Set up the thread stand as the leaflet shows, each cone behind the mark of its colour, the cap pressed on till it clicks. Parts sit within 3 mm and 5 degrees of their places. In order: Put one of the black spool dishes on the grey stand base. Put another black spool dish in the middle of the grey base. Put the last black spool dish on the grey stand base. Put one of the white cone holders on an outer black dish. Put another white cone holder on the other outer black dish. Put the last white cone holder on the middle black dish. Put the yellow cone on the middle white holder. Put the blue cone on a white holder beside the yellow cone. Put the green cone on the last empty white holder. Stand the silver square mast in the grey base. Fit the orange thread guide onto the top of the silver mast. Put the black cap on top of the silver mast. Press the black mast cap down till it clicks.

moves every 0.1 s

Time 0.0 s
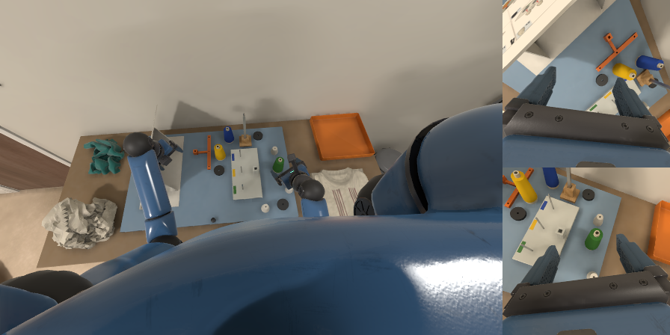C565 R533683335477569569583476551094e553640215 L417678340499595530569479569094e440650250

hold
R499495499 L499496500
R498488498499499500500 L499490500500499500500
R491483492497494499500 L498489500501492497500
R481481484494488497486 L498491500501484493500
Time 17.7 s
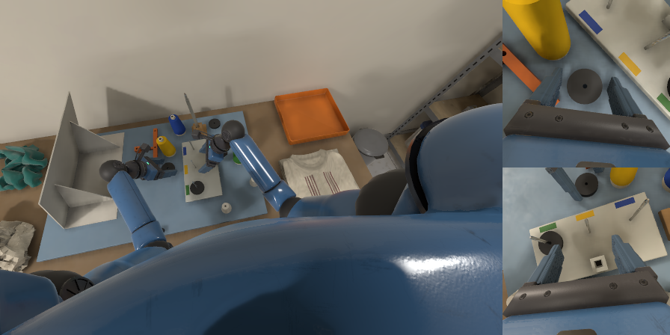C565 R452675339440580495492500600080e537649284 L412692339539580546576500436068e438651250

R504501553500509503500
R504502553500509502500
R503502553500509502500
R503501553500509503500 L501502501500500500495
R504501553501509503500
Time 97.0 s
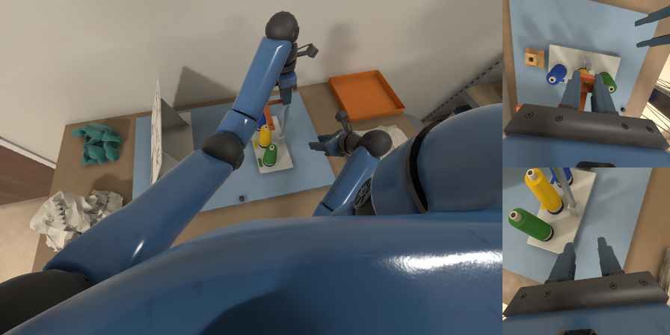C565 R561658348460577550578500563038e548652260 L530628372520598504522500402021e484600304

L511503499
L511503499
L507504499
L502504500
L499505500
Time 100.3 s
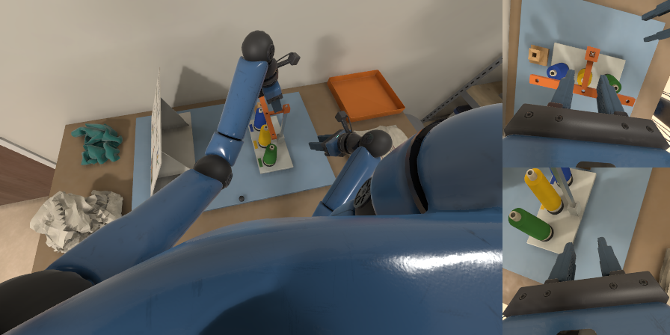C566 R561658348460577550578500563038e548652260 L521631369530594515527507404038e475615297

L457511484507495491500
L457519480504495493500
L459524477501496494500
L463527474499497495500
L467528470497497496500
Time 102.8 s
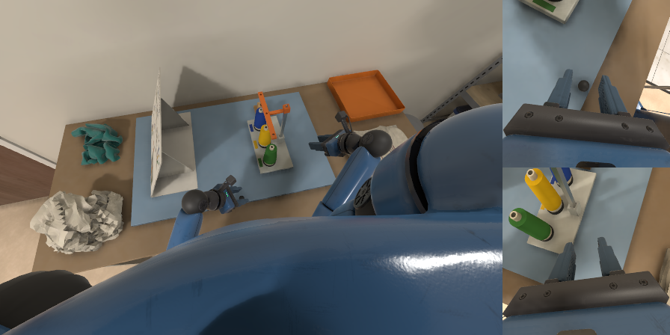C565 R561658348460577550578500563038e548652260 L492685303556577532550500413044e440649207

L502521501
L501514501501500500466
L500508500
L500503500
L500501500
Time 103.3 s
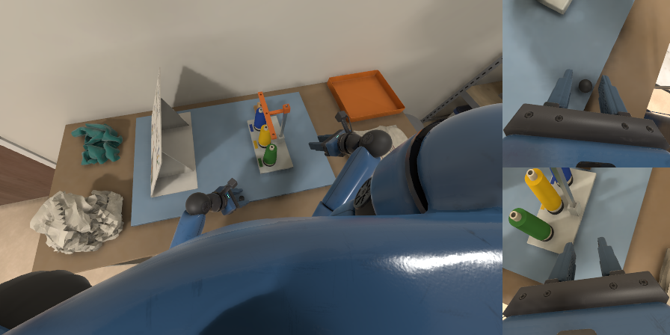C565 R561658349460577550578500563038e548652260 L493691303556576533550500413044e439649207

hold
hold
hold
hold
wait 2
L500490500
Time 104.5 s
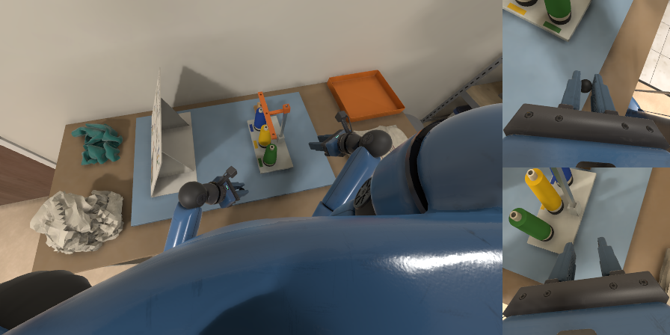C565 R561658349460577550578500563038e548652260 L494672305555576533550501414021e441650212

L509452519
L512457526
L516463533
L518469539
L519473542
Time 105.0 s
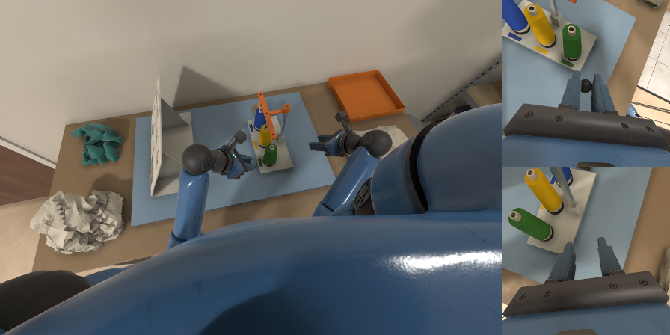C565 R561658348460577550578500563038e548652260 L502648323555577532550500413021e449652240

L520475542
L520475542
L520475542500500499500
L520476542
L520476543
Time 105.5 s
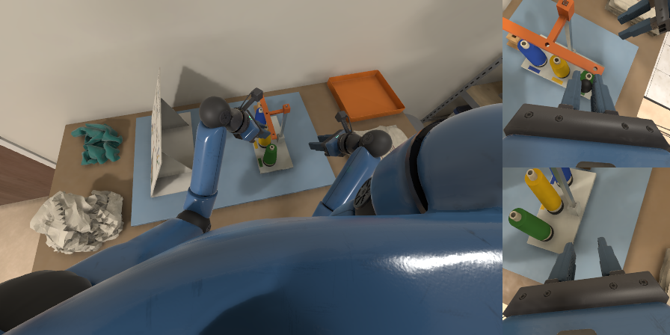C565 R561658348460577550578500563038e548652260 L513634347556577532550499413021e459643269

L520476543
L520477542
L519481539
L516486535
L511497525
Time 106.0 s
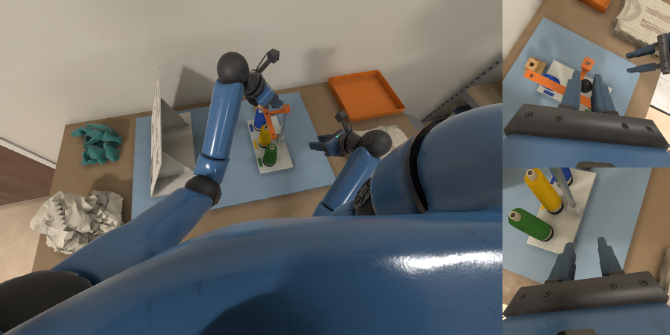C565 R561658348460577550578500563038e548652260 L522625367556577531550499413021e467628288

L506506514
L502506506
L500502501
hold
hold
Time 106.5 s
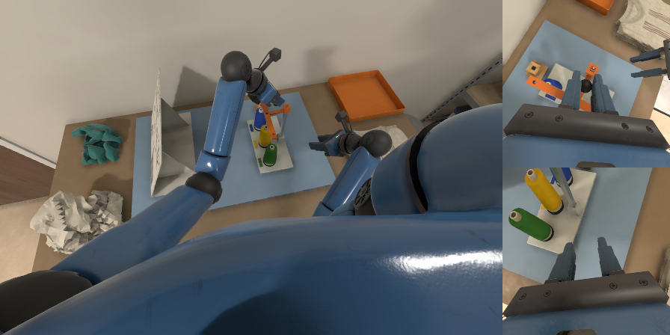C565 R561658349460577550578500563038e548652260 L524626371556576532550500413021e468627290

L505501501
L511501502
L517501503500500501500
L520502503
L518502503
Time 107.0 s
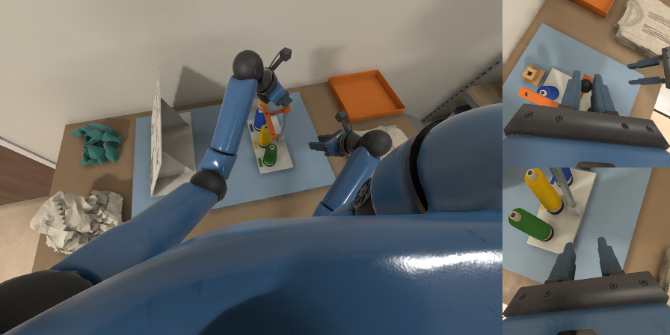C565 R561658348460577550578500563038e548652260 L532627372555577532550500413021e471624291

L513502502
L506502501
L502504500
L500506499
L500506499
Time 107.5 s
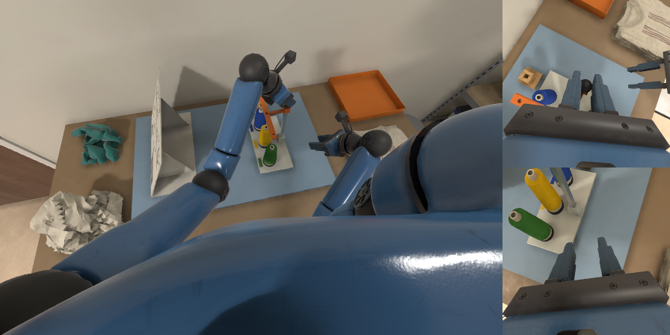C565 R561658348460577550578500563038e548652260 L534630373555577532550500413021e473624291

L502505501
L504505502
L504506502
L502507501
L501511500
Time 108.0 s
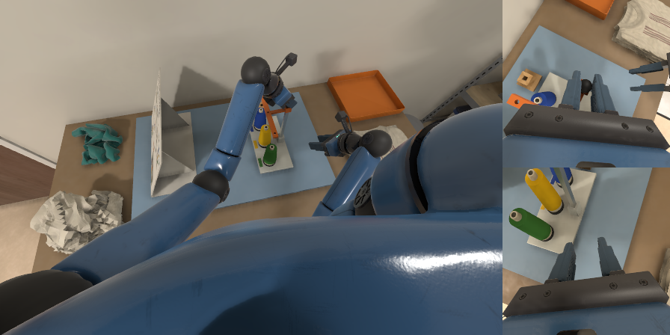C565 R561658349460577550578500563038e548652260 L536632374556576533550501413021e473624291

L501514500
hold
L500511500
L499506500
L499501500
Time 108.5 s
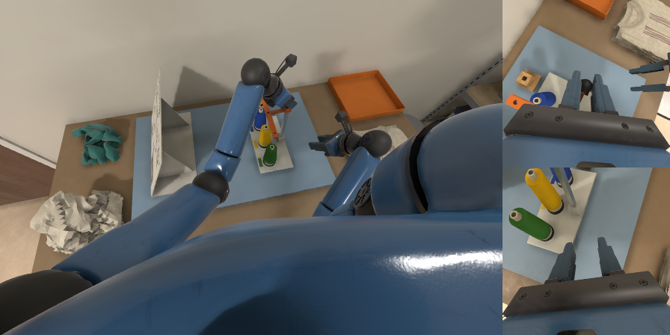C565 R561658349460577550578500563038e548652260 L536632374556576533550501413021e473625290

L499497500
L499494500
L500494499
hold
hold
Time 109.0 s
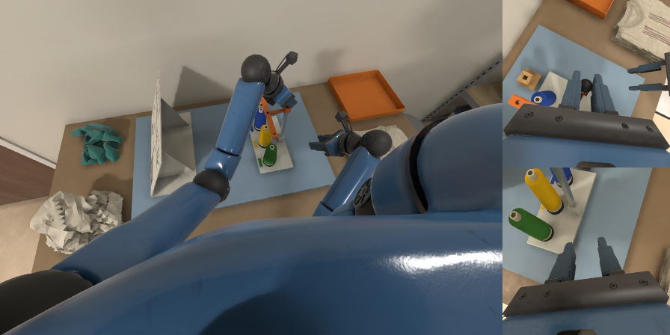C565 R561658349460577550578500563038e548652260 L535630373555577532550500413021e473624291

hold
L498502500
L497504499500500500517
L498503499
hold
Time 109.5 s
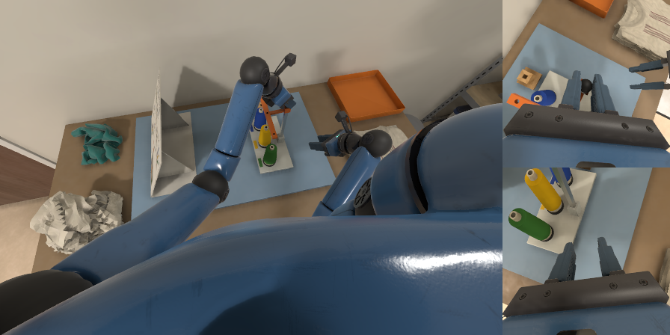C565 R561658348460577550578500563038e548652260 L535632373556577532550500413021e473625290

hold
hold
hold
L500499499
L499494499
L498489499
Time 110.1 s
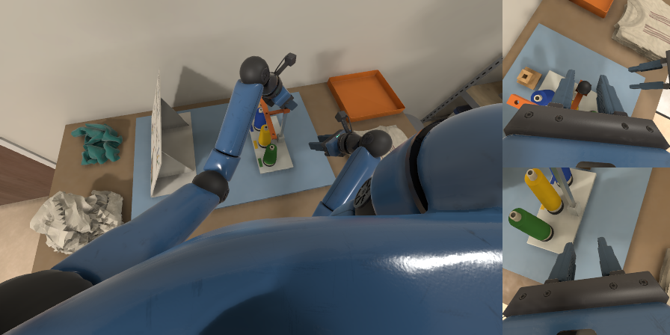C565 R561658348460577550578500563038e548652260 L535631373555577532550500413038e473624290

L499488500
L500491500
L500495500
hold
hold
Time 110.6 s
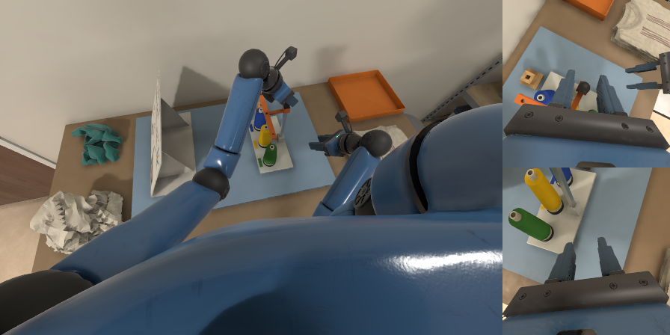C565 R561658348460577550578500563038e548652260 L534627373555577532550500413038e473623292

L500500499500500500462
hold
hold
hold
hold
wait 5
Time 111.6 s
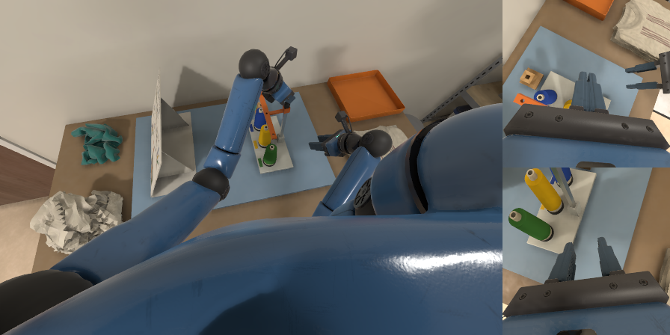C565 R561658348460577550578500563038e548652260 L534627373555577532550500413000e473623291

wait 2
L500500500
L500503500
L500505500
L501508500
L501510500
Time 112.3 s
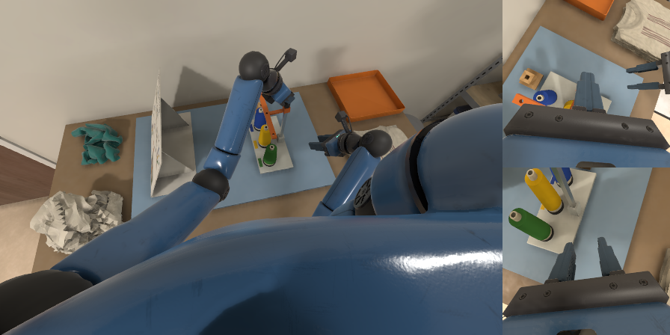C565 R561658349460577550578500563038e548652260 L534628373556576533550500413000e473624291

L501513500
L501516501
L501518502
L500520501
L500521501
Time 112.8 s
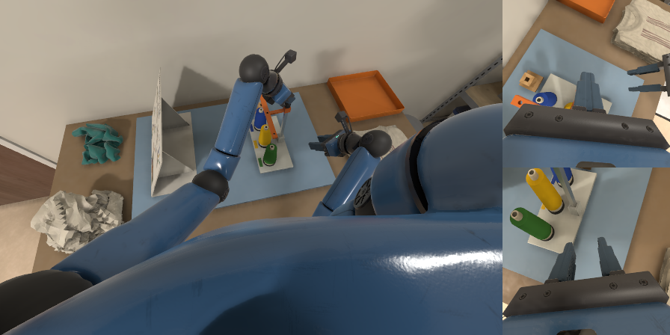C565 R561658349460577550578500563038e549652261 L535629374557575534550501413000e473624291

L500520501
L499515501
L499508501
L499501501
L499495500498500502538
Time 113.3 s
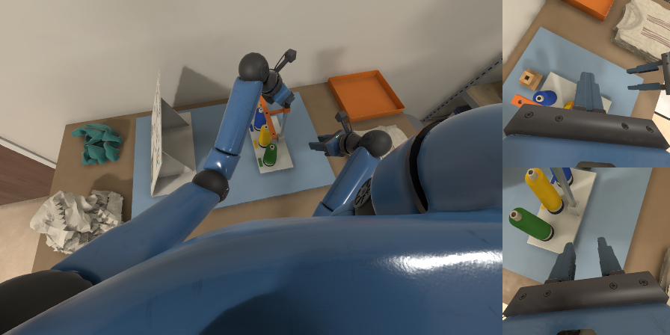C565 R561658349460577550578500563038e548652260 L534628373556576532550500413000e473624291

L500494499
L500496499
hold
hold
L500500500
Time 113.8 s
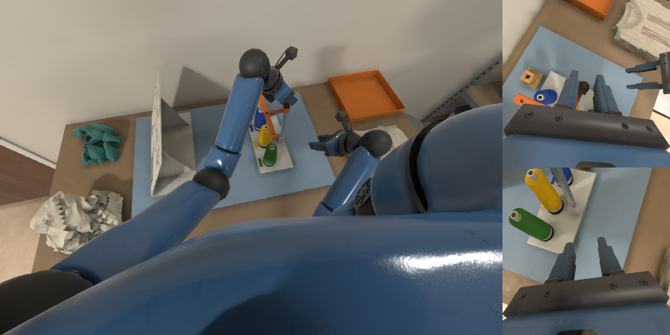C565 R561658349460577550578500563038e548652260 L534627373555577532550500413035e473623292

hold
hold
hold
L499504499
L499509500
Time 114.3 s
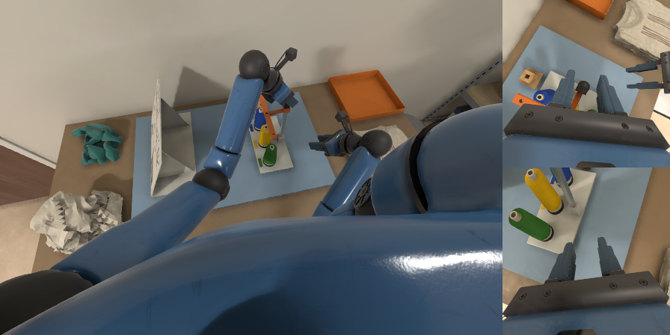C565 R561658349460577550578500563038e548652260 L534628373555577532550500413038e473623291

L500511500
L500510500
L500506500
hold
hold
L500500499500500500472
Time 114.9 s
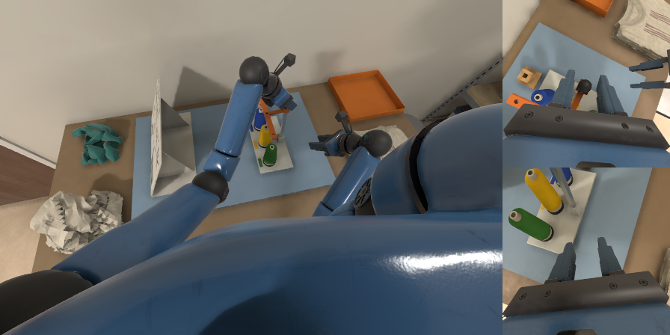C565 R561658348460577550578500563038e548652260 L534632373555577532550500413038e473625290

hold
hold
hold
hold
hold
hold
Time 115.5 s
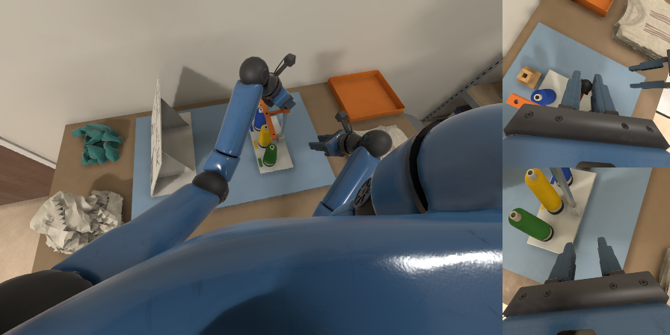C565 R561658348460577550578500563038e548652260 L534632372555577532550500413021e473625290

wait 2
L502500501
L504499502
L503496502
L502493501
hold
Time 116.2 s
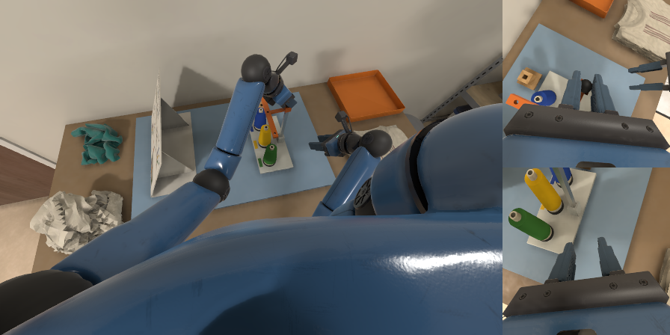C566 R561658348460577550578500563038e548652260 L535631373555577532550500413021e473623291

hold
L499498499
hold
hold
hold
L499503499
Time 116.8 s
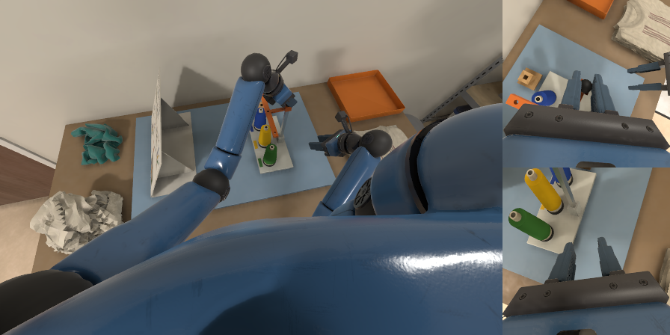C565 R561658348460577550578500563038e548652260 L535630373555577532550500413021e473623291

L498507499500500500517
L498505499
hold
hold
hold
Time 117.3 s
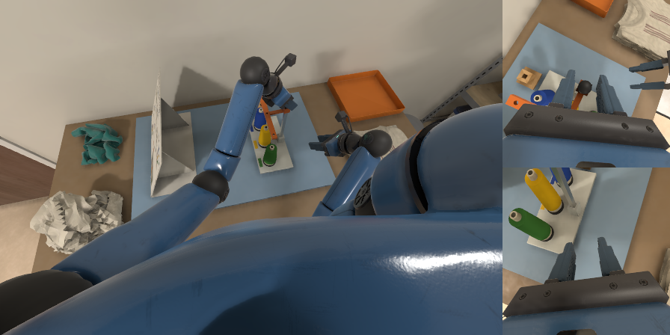C565 R561658349460577550578500563038e548652260 L535632373555577532550500413038e473624290

hold
L499499499
L497492498
L494484497
L486475492
